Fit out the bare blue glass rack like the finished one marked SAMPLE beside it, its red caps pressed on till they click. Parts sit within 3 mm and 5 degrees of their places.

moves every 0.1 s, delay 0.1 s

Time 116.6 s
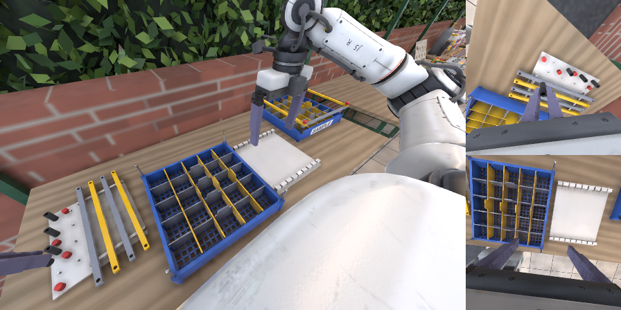C544 R527568341500600499583500555128e593532326 L391604273509594533404500528017e377532176 E462544

L568487506500526499500e499493530
L568484506500527499500e500490535
L568484504500529499500
L568486498500530499500
L567490491500530499500
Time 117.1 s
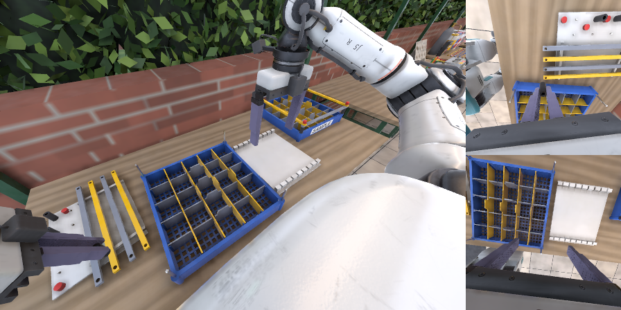C544 R527568341500600499583500555128e593532326 L429595276524594524429500571017e376526194 E462544

L561495485500528499500e508494536
L552499483500525499500
L536505487500518499500
L522511491500510499500
L511511496500505499500
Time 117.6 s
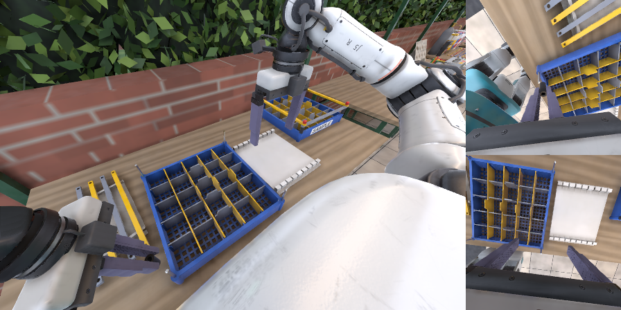C544 R527568341500600499583500555128e593532326 L459594268532594510470500596017e380524212 E462544

L504509498
L501506500
L500504500
hold
hold
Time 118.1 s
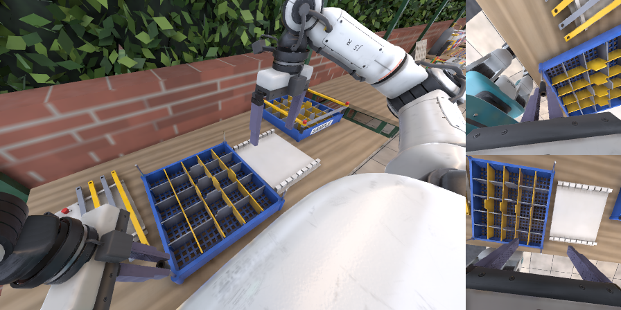C544 R527568341500600499583500555128e593532326 L462598267534594508475500597017e381527215 E462544

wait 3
L499501500
L499504499500500501500
L499505499
L500505499
L500506500
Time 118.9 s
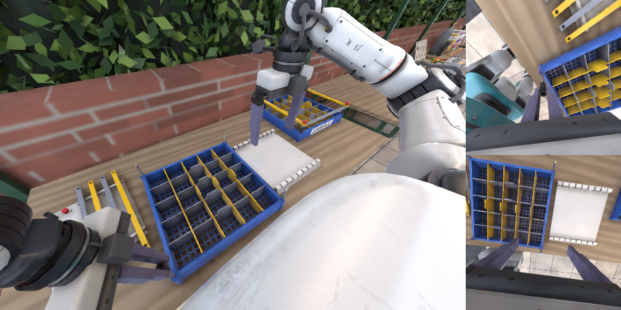C544 R527568341500600499583501555128e593532326 L461600267533594508475500597017e381527215 E462544

L500506500
L500506500
L500505500
hold
hold
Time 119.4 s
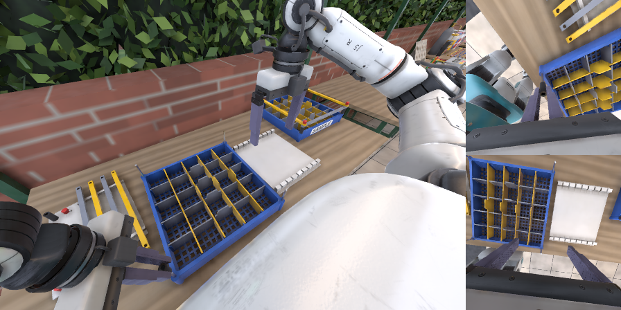C544 R527568341500600499583500555128e593532326 L462603267533594508475500597017e381529215 E462544

L500502500
L500509500
L500517500
L500523500e500509502
L500526500
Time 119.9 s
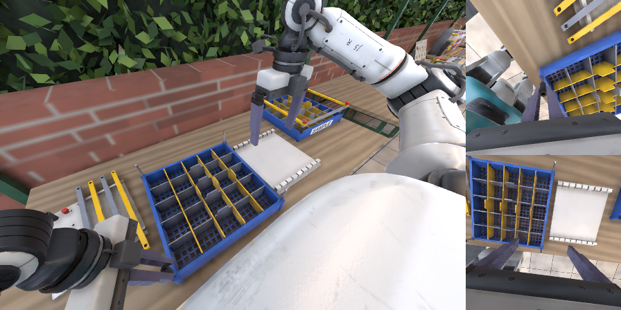C544 R527568341500600499583500555128e593532326 L462608267533594508475500597017e381532216 E462544

L500525500
L499520500500500500515
L499512500
hold
hold
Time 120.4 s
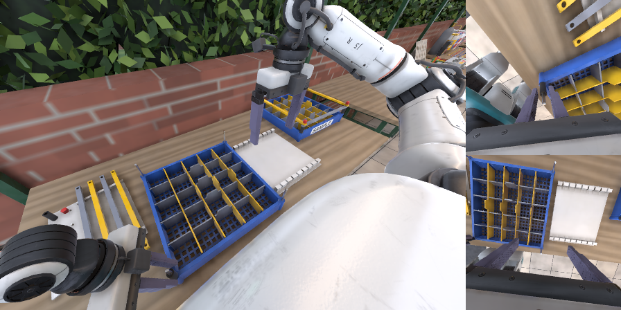C544 R527567341500600499583501555128e593532326 L461618267533594508475500597032e381537217 E462544

L500498500
L500490500
L501480500
L500467500
L500459500e500475496
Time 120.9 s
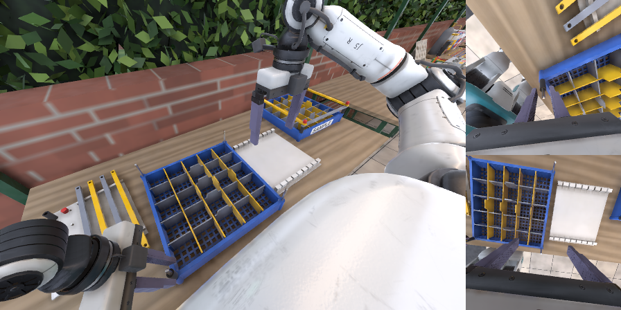C544 R527567341500600499583500555128e593532326 L461611267533594508475500597032e381534216 E462544

L501464500
L501476500
L500488500
hold
L500500500
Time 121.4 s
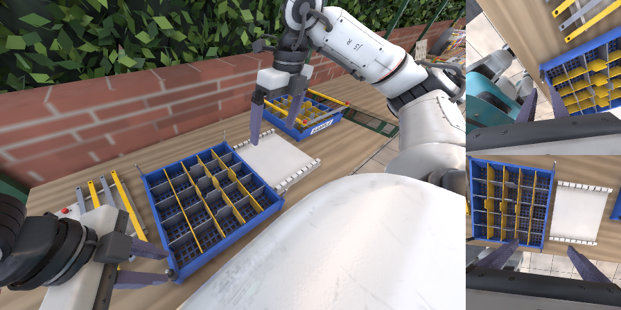C544 R527568341500600499583500555128e593532326 L461598267533594508475500597032e381526215 E462544

hold
L499500501
L492499503500496501500
L483497507500490501500
L470499513499482502500
L457503517499476502500
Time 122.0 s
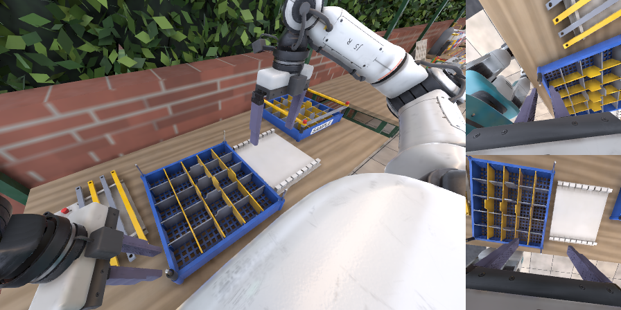C544 R527568341500600499583501555128e593532326 L456597269531594511464500593032e380526212 E462544

L447506519498471503500e494498478
L442509519498469503500e495498479
L438511517498468503500e496502481
L435513514497468503500e497504485
L433515511497469502500e498504488
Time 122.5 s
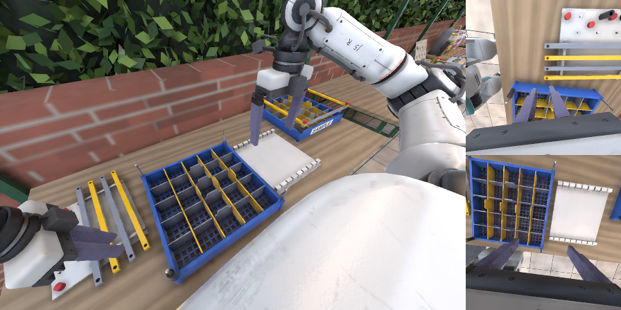C544 R527568341500600499583501555128e593532326 L425602279517596521419501559032e377526201 E462544

L432515508497470502500e498504489
L431515506497471502500e499504494
L431514505497472502500
L431514504498474501500
L433514503498475501500
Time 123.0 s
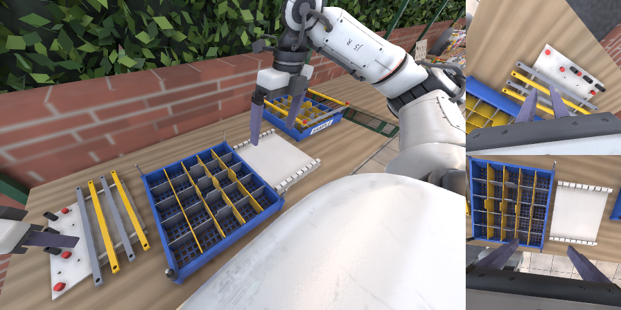C544 R527568341500600499583501555128e593532326 L387610283503598520400501507032e376529196 E462544

L441520503498478501500
L452527503498482501500
L471528502499489501500e501511513
L489523502500496501500e500508508
L498513501e500504504
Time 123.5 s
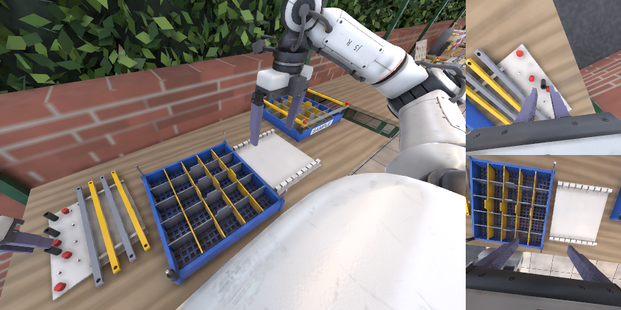C544 R527568341500600499583500555128e593533326 L362623284496599516403501475032e377536201 E462544

hold
hold
hold
L501507502
L502514503
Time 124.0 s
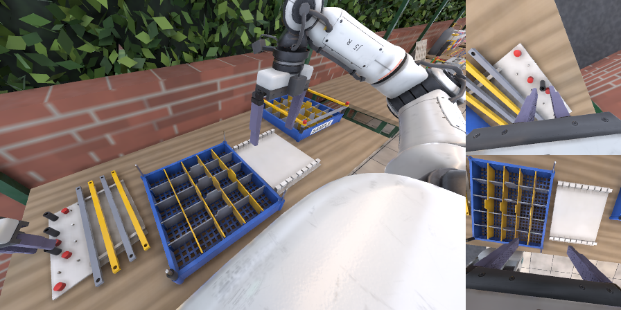C544 R527568341500600499583501555128e593532326 L362625284496598517403500475032e377536202 E462544

L501517502
L500515500
L500509500
hold
hold
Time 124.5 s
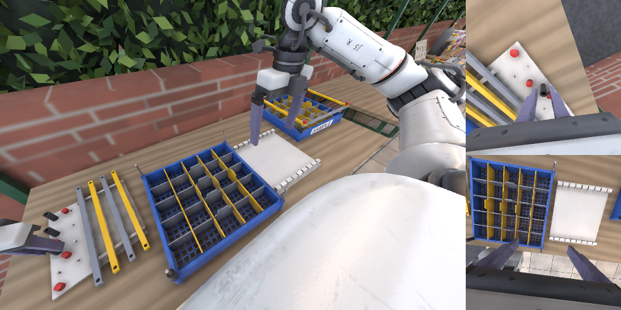C544 R527568341500600499583500555128e593532326 L362632285496598517403500475032e377540204 E462544

L500499500500500500468
hold
L500500500
hold
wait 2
L500493500
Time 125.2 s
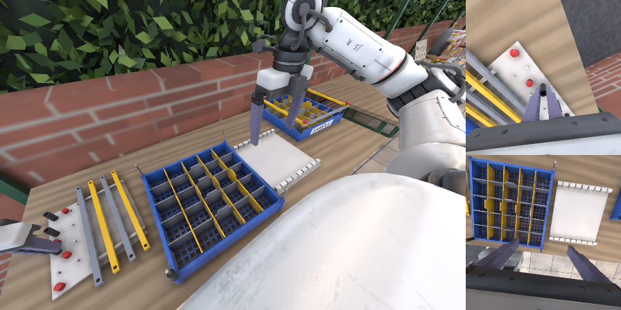C544 R527568341500600499583501555128e593532326 L362632285496598517403500475016e377540204 E462544

L500484500
L500471500
L500460500e499481495
L501450500e500475493
L501446500
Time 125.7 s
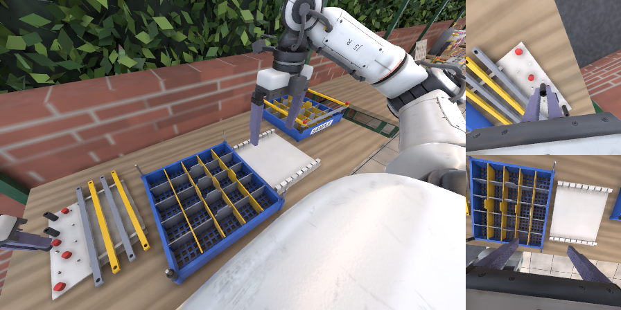C544 R527568341500600499583501555128e593532326 L362620285495598517403500475016e377534201 E462544

L500449500
L500455500
L500468500
L500480500
L499491500
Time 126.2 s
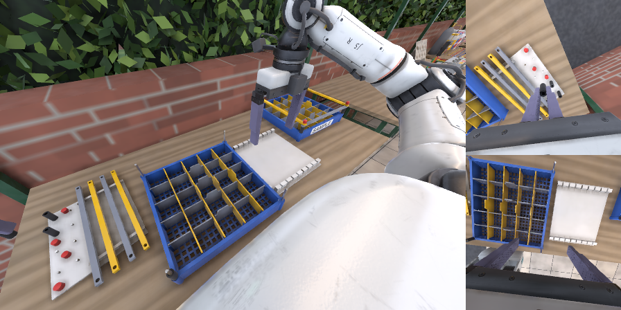C544 R527567341500600499583501555128e593532326 L362594285496598517403500475016e377524199 E462544

L499497500
hold
hold
hold
B500500494
B500500484
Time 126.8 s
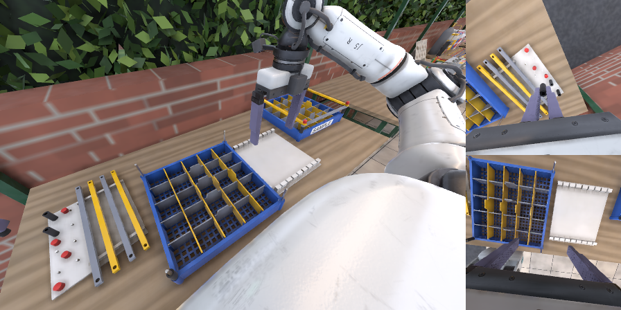C544 R527567341500600499583501555128e593532326 L362591285496598517403500475016e378523199 E462544

B500500472
R501500500 L501500501 B500500461
R502500500 L501500502 B500500451
B500500443
B500500436
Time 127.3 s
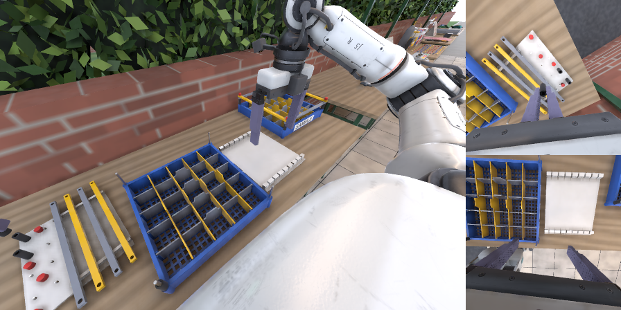C544 R527567341500600499583500555128e593532326 L362592285496599517403500475016e378523200 E462544

L501500500 B500500430
B500500426
B500500424
L500499501 B500500423
B500500424
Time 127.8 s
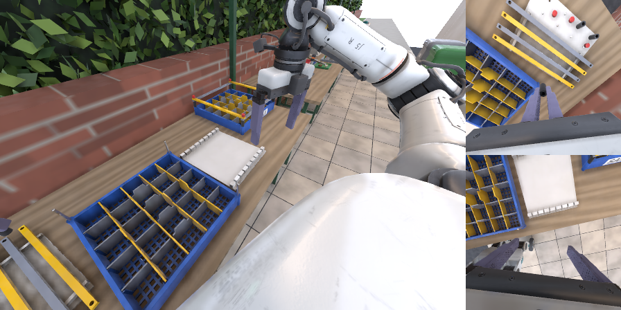C544 R527567341500600499583501555128e593532325 L363592285496599516403500475016e378523200 E462544

L500500500 B500500428
B500500433
B500500440
B500500448
L500500499 B500500457
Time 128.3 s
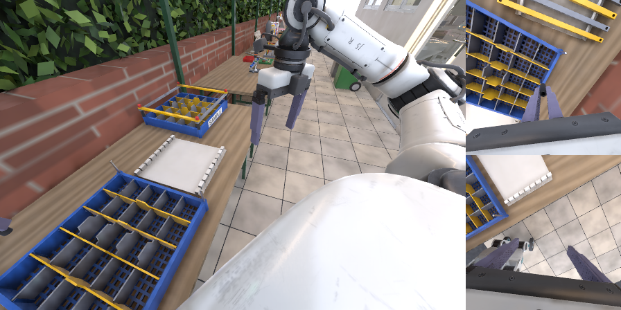C544 R527567341500600499583501555128e593532325 L363592285496599516403500475016e378523200 E462544

B500500467
R499500500 L499500499 B500500478
B500500490
R499500500 L499500499
hold
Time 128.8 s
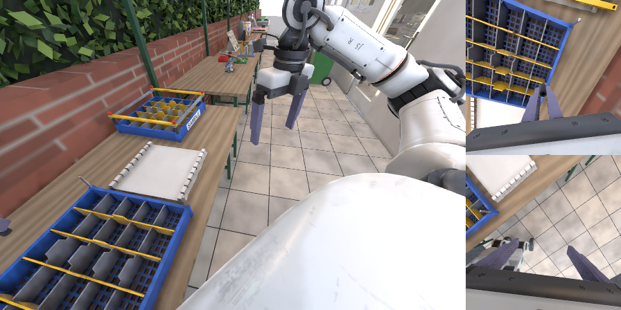C544 R527567341500600499583501555128e593532326 L362592285495599517403500475016e377523200 E462544

hold
R500500500
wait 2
E503500
E520502
E547504
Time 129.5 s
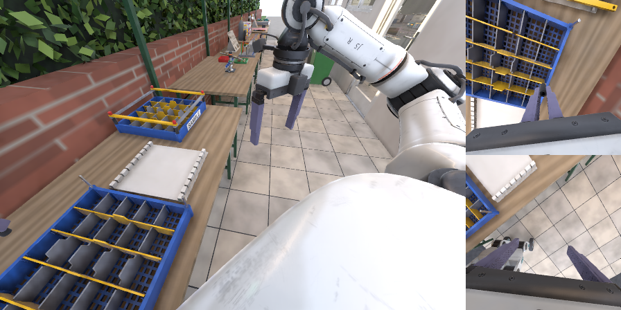C544 R527567341500600499584500555128e593532326 L363592285496598517403500475016e377523200 E462544

E580506
E610509
E633511
E646512
E648512
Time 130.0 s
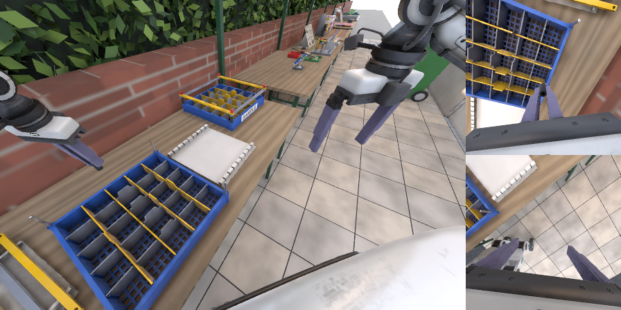C546 R572566318500600500599501514128e625532276 L399591338503598517402500519016e376522254 E487546

E638511
E618509
E589507
E554504
hold
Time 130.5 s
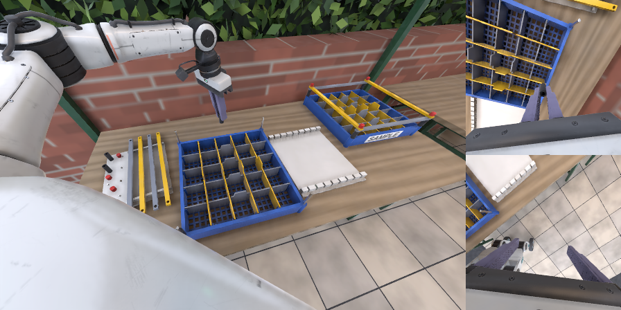C549 R612565249499600500584501446128e624530182 L494590376513598511438500578016e422521328 E528550

hold
hold
hold
hold
hold
L490500501
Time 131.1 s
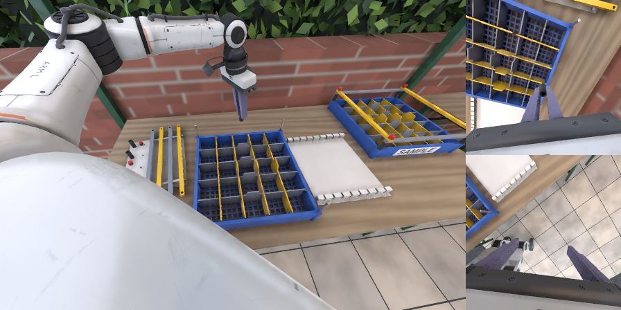C550 R613565239499600500579501439128e620530171 L507590376514598510445500584016e431521335 E533550

L478500502500499500500
L462500503
L448500503500498500500
L439500504499498500500
L435500505499498500500e454505479
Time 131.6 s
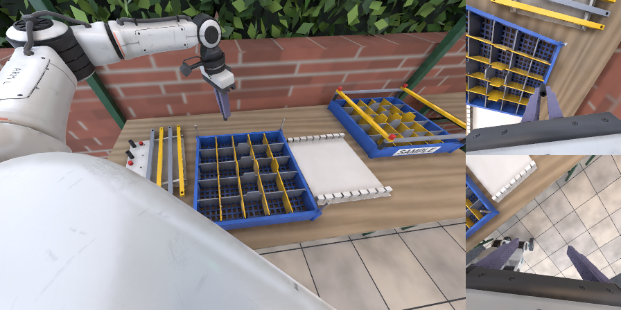C550 R613565239499600500579501439128e620530171 L488590378515598510443500582016e417523331 E533550

L439502505500497501500
L447505503
L462510502500499501500
L478513502
L490513501
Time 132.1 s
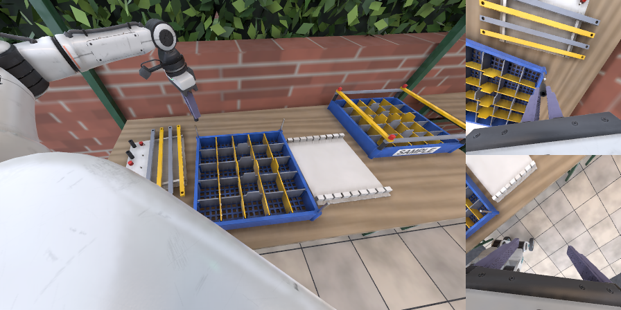C550 R613565239499600500579501439128e620530171 L460593380514598511441500581016e397527321 E533550

L496510501
L499506500500499500500
L500503500
L500502500
hold
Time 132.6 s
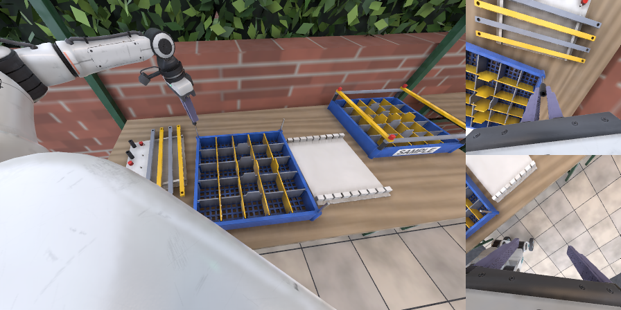C550 R613565239499600500579501439128e620530171 L459597380514598510440500580016e396529320 E533550

hold
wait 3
L500502501
L500505501
L500506501
L501505500500501500500
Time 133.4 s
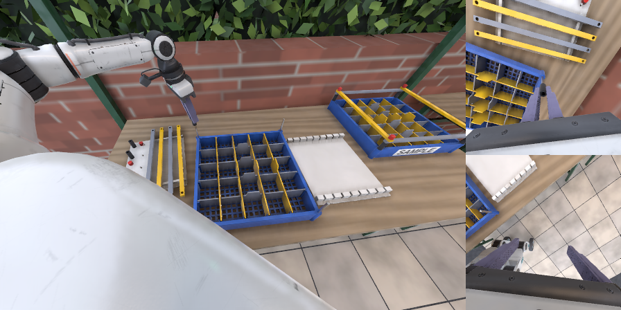C550 R613565239499600500579501439128e620530171 L458598380514599510440500580016e396529320 E533550

L501505500
L500506500
hold
L499502500
hold
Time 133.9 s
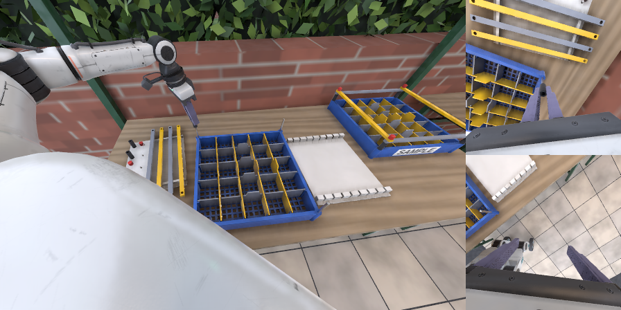C550 R613565239499600500579501439128e619530171 L459601380514598510441500581016e396530320 E533550

hold
L500509500
L500518500
L500524500
L500527500
L499525500
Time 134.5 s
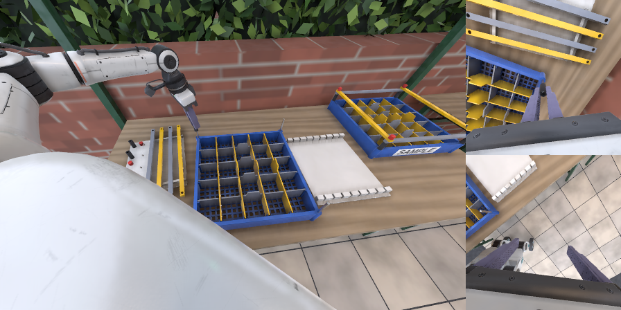C550 R613565239499600500579501439128e619530171 L459607380514598510441500580016e397531321 E533550

L499520500500500500516
L499511500
L500504500
hold
L500498500
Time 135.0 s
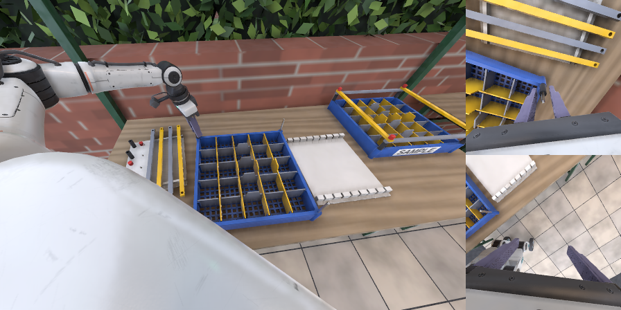C550 R613565239499600500579500439128e620530171 L459616380514599510441500580032e398533321 E533550

L500490500
L500480500e499493498
L501467500e498490498
L500459500e498491498
L500465500
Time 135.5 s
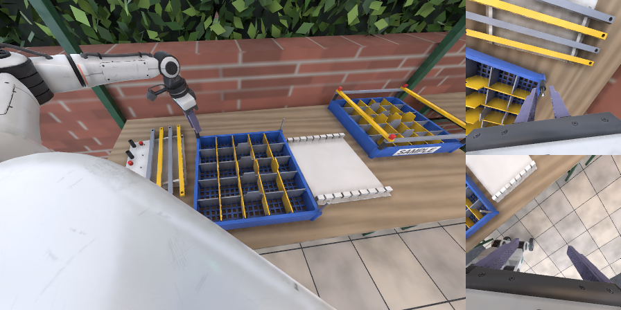C550 R613565239499600500579500439128e620530171 L459607380514598510441500580032e397530321 E533550

L500476500
L500488500
L500496500
hold
hold
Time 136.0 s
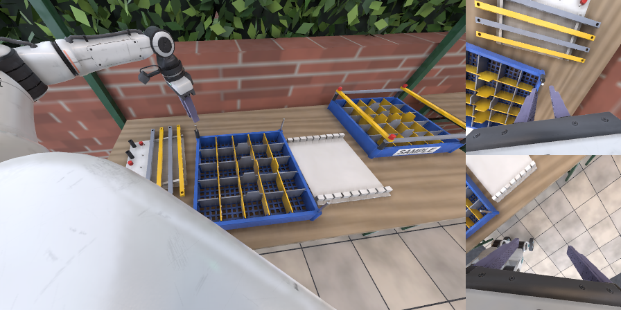C550 R613565239499600500579501439128e620530171 L459596380514599510441500580032e396528320 E533550

L493499498500499500500
L483498496500497500500
L468501492500495500500
L456504489500494500500
L447507486500493500500
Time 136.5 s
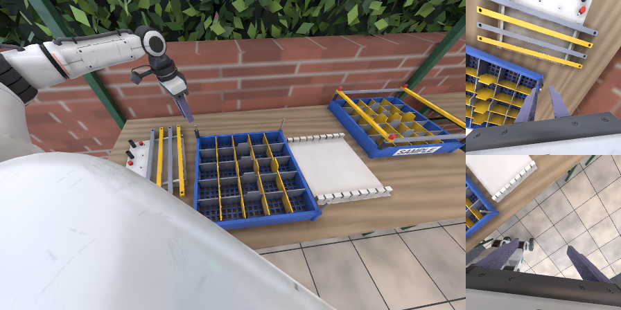C550 R613565239499600500579501439128e619530171 L451596378513599511437500578032e391530316 E533550

L442509485500492500500
L440511484500492500500
L440512485500492501500
L441514485499491501500e483515465
L442517485499491500500
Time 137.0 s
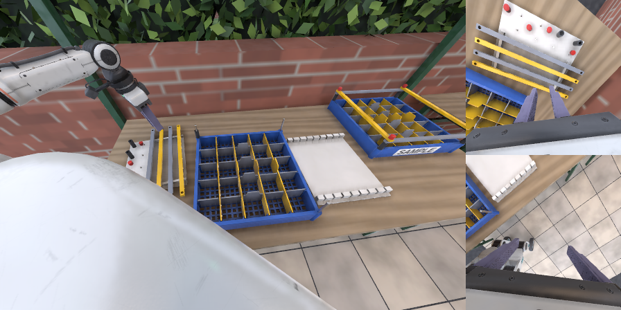C550 R613565239499600500579501439128e620530171 L420601371512598513426500568032e376537296 E533550

L443519485500492500500
L444521485500492501500
L455528488500494501500
L468534492500496500500
L482530496500497500500
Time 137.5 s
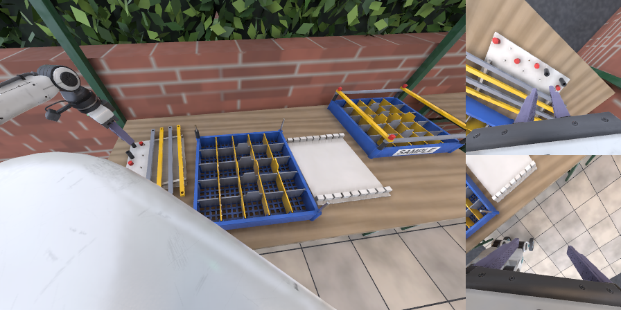C550 R613565239499600500579501439128e620530171 L390613363510598514417500556032e370543279 E533550

L493521499e500503499
L499510500500500501500e501505502
Le500501500
L500500500
hold
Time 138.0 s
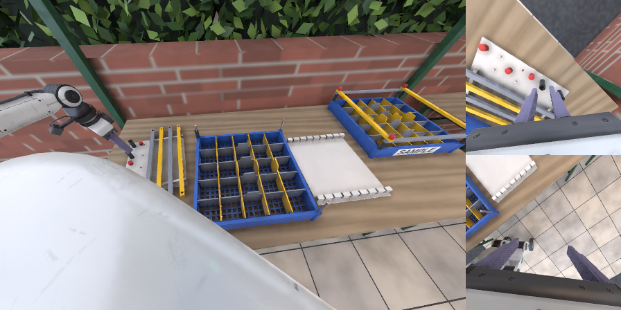C550 R613565239499600500579501439128e620530171 L385622361509599514416500554032e370543278 E533550

hold
hold
L501507499
L501514498
L500516498
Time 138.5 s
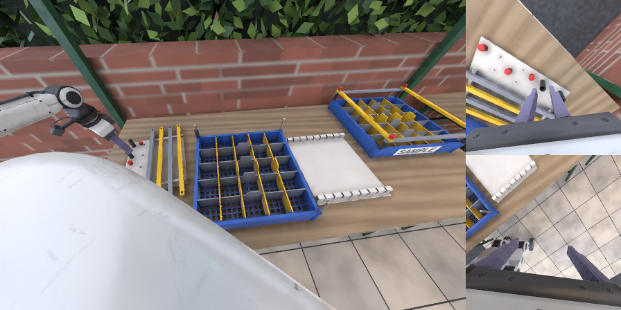C550 R613565239499600500579501439128e620530171 L385624361509599514416500554032e369543278 E533550

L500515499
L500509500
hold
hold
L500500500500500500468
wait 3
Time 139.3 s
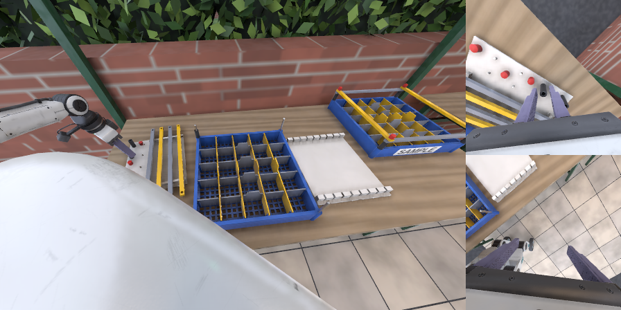C550 R613565239499600500579501439128e620530171 L385629361509599514416500554032e370543279 E533550

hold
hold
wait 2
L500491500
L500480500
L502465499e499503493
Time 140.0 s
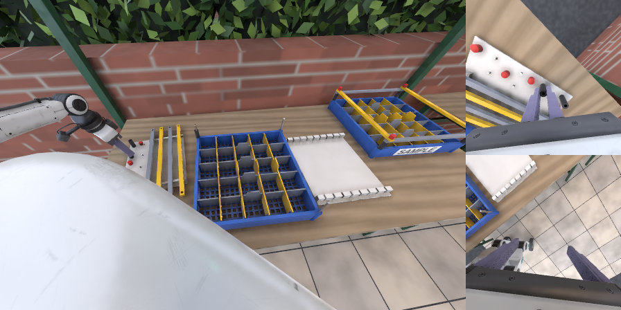C550 R613565239499600500579500439128e620530171 L385627361509599514416500554017e370543279 E533550

L507454498
L523456493
L541465487
L554478484500501500500
L560490482e501500505
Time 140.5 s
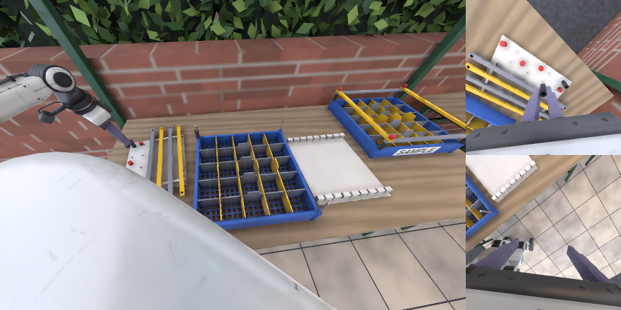C550 R613565239499600500579500439128e620530171 L395607358509598515416499554017e369543275 E533550

L563496483499502499500e503501513
L565496486
L565495491499502499500
L565495495
L565494500500502499500
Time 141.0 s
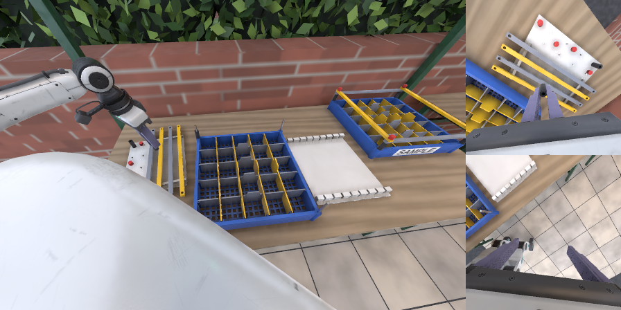C550 R613566239499600500579500439128e620530171 L429603350509599515417499556017e372540286 E533550

L566493502500503499500
L565493499
L564493494500502499500
L564492488500502499500
L562492483500502499500e546484538
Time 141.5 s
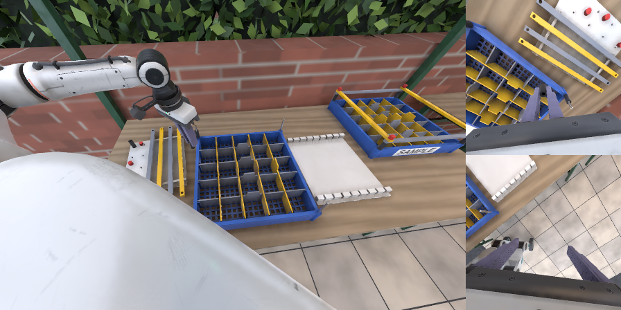C550 R613566239499600500579500439128e620530171 L465599349509599514420499559017e388532313 E533550

L560493478500502499500e548483533
L558492473500503499500e550483528
L556493468e552485524
L553493464500502499500e554486519
L550493459499502499500e555487514
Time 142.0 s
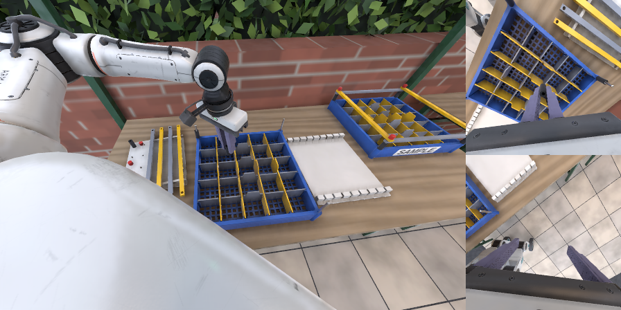C550 R613565239499600500579500439128e620530171 L498595336510599514422499562017e416522331 E533550

L548492456499503499500e557488509
L549493458e562490504
L551495461500502499500e563491499
L554496466e564494493
L558496471499502499500e563497488
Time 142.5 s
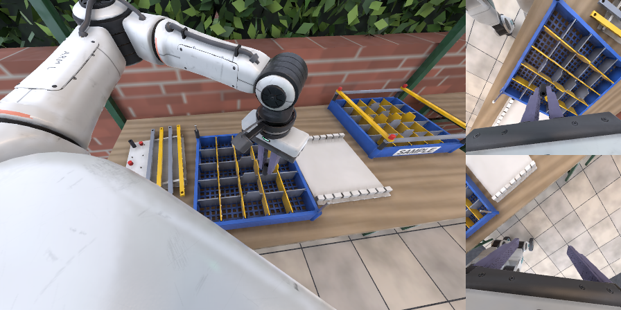C550 R613565239499600500579500439128e620530171 L525591313511599513424499565017e450516335 E533550

L559497474e560499483
L559499476500501499500e557500478
L554501479500501499500
L545504483500502499500
L531509490
